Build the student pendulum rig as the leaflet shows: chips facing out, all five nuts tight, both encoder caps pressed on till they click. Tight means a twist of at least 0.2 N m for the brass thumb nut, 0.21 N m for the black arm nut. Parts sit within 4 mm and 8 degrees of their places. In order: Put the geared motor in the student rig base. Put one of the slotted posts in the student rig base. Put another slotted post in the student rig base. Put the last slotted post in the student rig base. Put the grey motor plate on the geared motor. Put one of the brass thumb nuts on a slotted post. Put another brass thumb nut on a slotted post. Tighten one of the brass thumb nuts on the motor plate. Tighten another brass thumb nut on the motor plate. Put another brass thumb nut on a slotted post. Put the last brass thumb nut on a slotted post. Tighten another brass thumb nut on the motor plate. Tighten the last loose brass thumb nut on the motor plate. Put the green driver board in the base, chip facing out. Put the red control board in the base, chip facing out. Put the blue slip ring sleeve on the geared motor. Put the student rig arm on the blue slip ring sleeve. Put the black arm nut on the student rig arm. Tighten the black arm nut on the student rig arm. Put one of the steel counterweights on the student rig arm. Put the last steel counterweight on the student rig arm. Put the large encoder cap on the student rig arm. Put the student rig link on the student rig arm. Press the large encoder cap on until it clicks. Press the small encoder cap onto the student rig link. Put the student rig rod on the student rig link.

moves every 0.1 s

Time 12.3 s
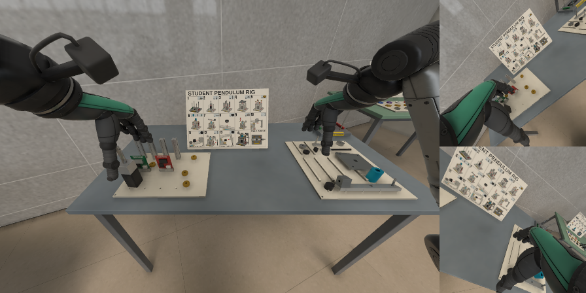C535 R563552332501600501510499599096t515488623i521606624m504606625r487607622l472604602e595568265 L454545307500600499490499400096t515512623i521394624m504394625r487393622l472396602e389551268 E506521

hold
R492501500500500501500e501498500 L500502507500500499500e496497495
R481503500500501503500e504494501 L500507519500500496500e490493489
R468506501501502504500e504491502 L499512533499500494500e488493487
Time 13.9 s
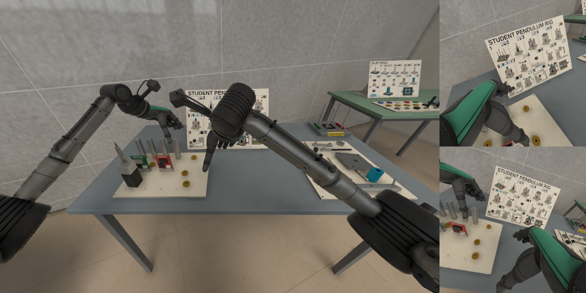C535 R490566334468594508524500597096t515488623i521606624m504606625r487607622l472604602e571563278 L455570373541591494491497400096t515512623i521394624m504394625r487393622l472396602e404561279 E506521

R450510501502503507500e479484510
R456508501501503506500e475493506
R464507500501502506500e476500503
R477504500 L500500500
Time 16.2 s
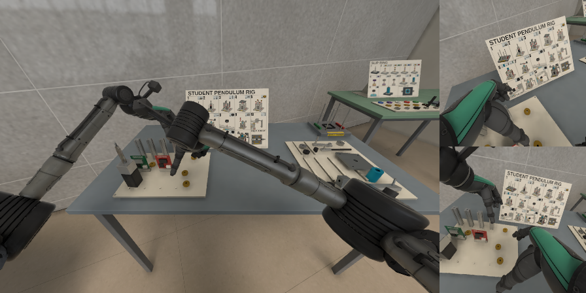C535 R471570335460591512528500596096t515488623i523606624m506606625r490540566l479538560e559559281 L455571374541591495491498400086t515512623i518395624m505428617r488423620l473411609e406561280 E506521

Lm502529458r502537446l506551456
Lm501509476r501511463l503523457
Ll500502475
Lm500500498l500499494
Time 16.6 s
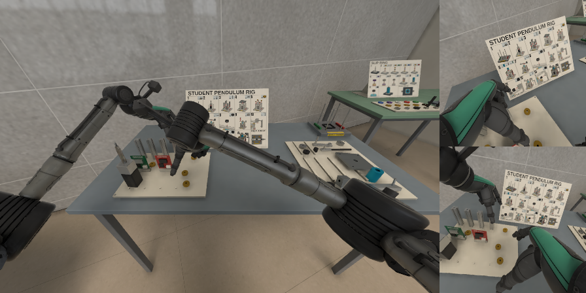C535 R471570335460591512528500596096t515488623i523606624m506606625r490540566l479539560e559559281 L455571374541591495491498400071t515512623i515395624m506457575r490460567l479462563e406561280 E506521

Lr501500499l501500498
Ll501500498 B501504502
Lr500500499 B505516506
L498500500500500499500 B510531511
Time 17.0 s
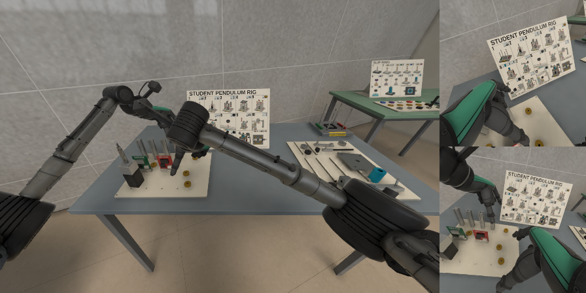C535 R471569335459591512528500596096t515488623i523606624m506606625r490540566l479539560e557559282 L455570375541591495491499400072t515512623i515395624m506456574r490460566l479462560e404561281 E506521

Ll500499499 B513544515
B515551518
B516553519
B515549518
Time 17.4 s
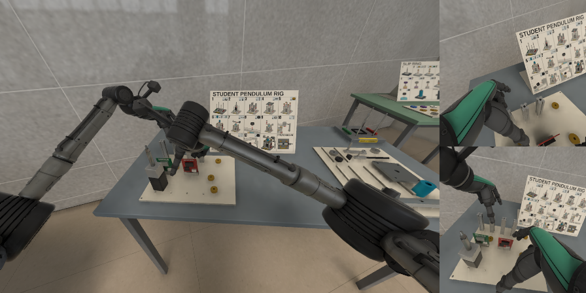C535 R471570335460591512528500596096t515488623i523606624m506606625r490540566l479539560e560559281 L455571374542591495491498400071t515512623i515395624m506456574r490460566l479461560e406561279 E506521

B512541515
B508528510
hold
hold
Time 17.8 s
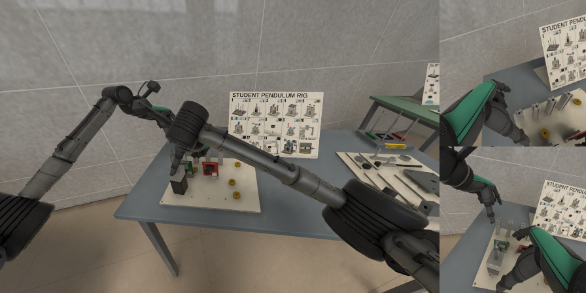C535 R472570335461591511528500596096t515488623i523606624m506606625r490540566l479539560e561559281 L456571374543590495491498400072t515512623i515395624m506456574r490460566l479461560e407561279 E506521

hold
hold
hold
hold
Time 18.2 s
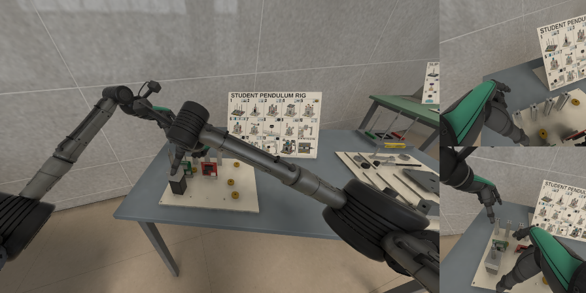C535 R471570335460591512528500596096t515488623i523606624m506606625r490540566l479539560e559559281 L455571374542591495491499400072t515512623i515395624m506456574r490460566l479461560e406561280 E506521

hold
hold
hold
hold
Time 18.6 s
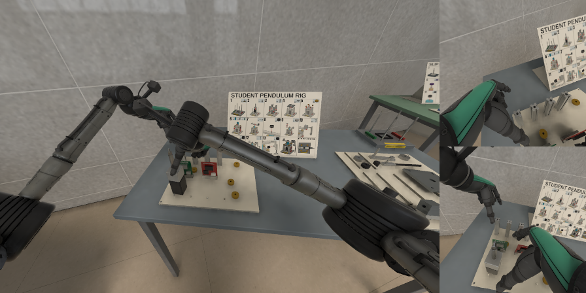C535 R471570335460591512528500596096t515488623i523606624m506606625r490540566l479539560e559559281 L455570374542591495491499400072t515512623i515395624m506456574r490460566l479461560e405561280 E506521

hold
hold
R500499499t500503501i500494501m500497500 L500500504501500500500t500497501i500509502
R499498499t500509501i500488501m500491500 L500502507t500491502i500514502
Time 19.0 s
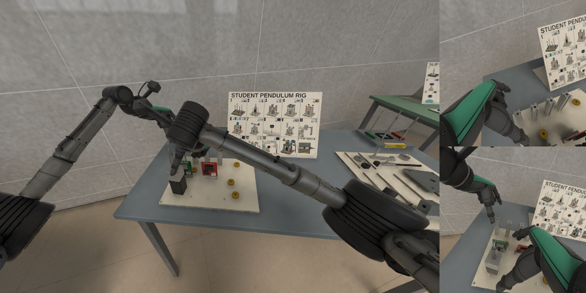C535 R471570335460591512528500596096t515488623i523604625m506606625r490540566l479539560e559559281 L455571375542591495491499400070t515512623i515397624m506456574r490460566l479461560e406561280 E506521

Rt500512501i501486501m500488500 L500508506501500500500t500489501i500516501
Rt500511500i501488500m500488500 L500512503t500488500i500512500
Rt500511500i500496500m500488500 L500509500t500490500i500511500
Rt500506500i500496500m500495500 Lt500489500i500512500
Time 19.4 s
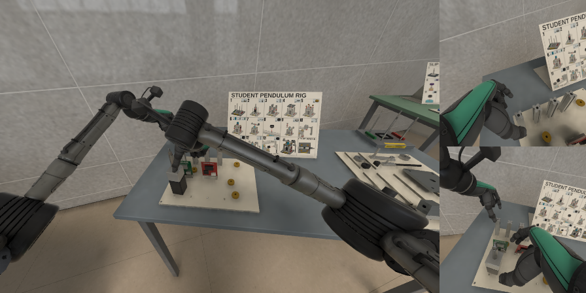C535 R471569335460591512528500596071t515503624i524588626m506590625r490540566l479539560e559559281 L455574377542591496491500400046t515497624i515415626m506456574r490460566l479461560e407562280 E506521

Rt500506500i500497500m500495500 Lt500488500i500512500
Rt500509500i500496500r500500499 Lt500490500i500505500
Rt500502500i500499500 Lt500490500i500504500
Rt500508500i500495500m500495500l500500499 Lt500498500i500505499
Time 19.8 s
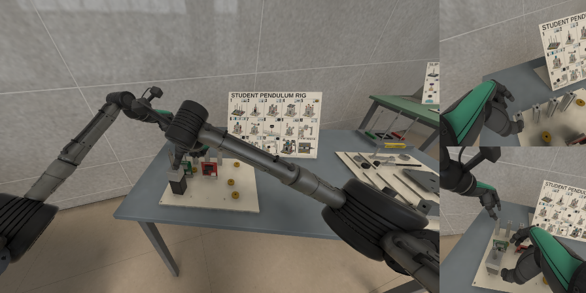C535 R471569335460591512528500596059t515511624i524585626m506586625r490540566l479539559e559559281 L455574377542591496491500400028t515484625i515425626m506456574r490460566l479461560e406562280 E506521

Rt500497500i500501500m501500500l500499500 Lt501486498i502519496m500500497r500500498l500500498
Ri500501500 Lt500499500i500501500m500500499r500500501l500501500
Rm500502500r500500501l500500501 L501502499t500494499i500502500r500500501l501500500
L502512498499502500500t499502501i499491502m500500502l500500501
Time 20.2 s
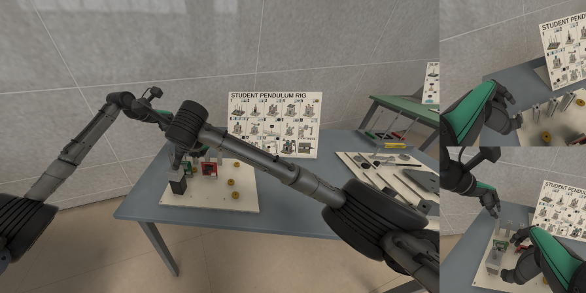C535 R471569335460591512528500596061t515509624i524585626m507585625r490540566l479539560e559559281 L455575377542591496491500400018t515478624i516433625m506457573r490460566l479461559e406562280 E506521

L502522497499503500500
L501524497t500502500
L500522498
L500519499
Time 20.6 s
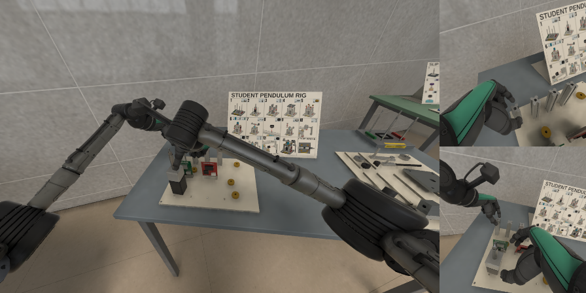C535 R471569335460591512528500596061t515508624i524585626m506585625r490540566l479539560e559559281 L456584375542591494488499401021t515479624i515428626m506457574r490460566l478461560e406566278 E506521

L500517500
L500509500
hold
hold
Lt500497501i500504500
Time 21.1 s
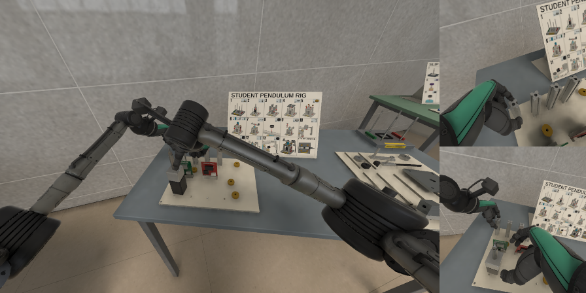C535 R471569335460591512528500596061t515508624i524585626m506585625r490540566l479539560e559559281 L456589375542591494488499401021t515479624i515428626m506457574r490460566l478461560e406568277 E506521

Lt500495501i500506500
Lt500495500i500506500
Lt500494500i500506500
Lt500494500i500506500
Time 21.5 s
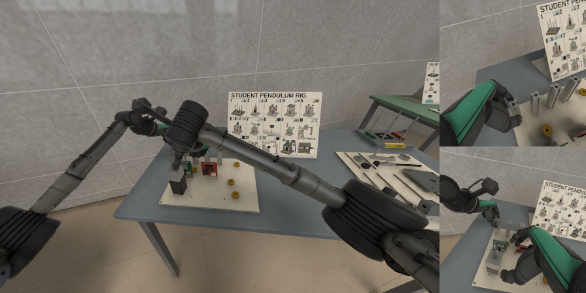C535 R471569335460591512528500596061t515508624i524585626m506585625r490540566l479539560e559559281 L456589375542591494489499401013t515473625i515435626m506457574r490460566l478461560e406568277 E506521

Lt500495500i500506500
Lt500495500i501507500
Lt500496499i501505499
Lt500490497i501510496m500500498r500500498l501500498
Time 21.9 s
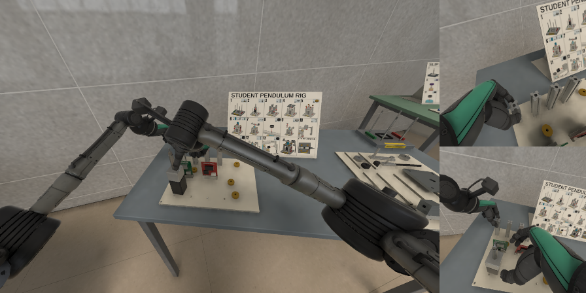C535 R471569335460591512528500596061t515508624i524585626m506585625r490540566l479539560e559559281 L456588375542591494489499401007t515470625i516439627m506457574r490460566l478461560e406568277 E506521

Lt501483495i502515494m500500497r500500497
Lt502482494i503516494m500500497r500500497l501499497
Lt502482494i503516494m500500497r500500497
Lm500500497r500500497l501500498
